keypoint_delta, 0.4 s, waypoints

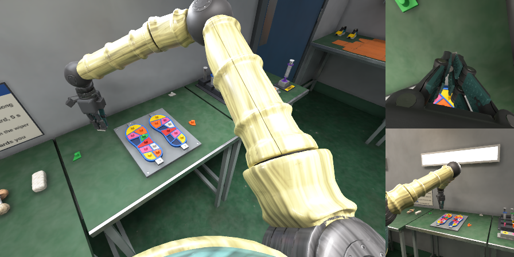R -396 541 602, 0 100 -1, 4 1 100, 7. Base. Camera 1482, 0 69 73, 100 0 0

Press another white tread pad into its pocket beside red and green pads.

R559500483517501513486501487 B500500500
